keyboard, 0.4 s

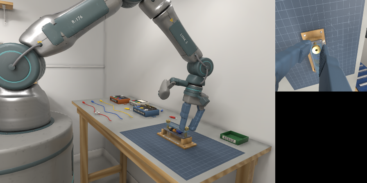R 197 268 728, -18 98 -2, -98 -18 -13, 25. Base. Camera 344, 1 17 98, 100 -4 0

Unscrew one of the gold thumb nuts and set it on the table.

> d4 w10 e51 j1
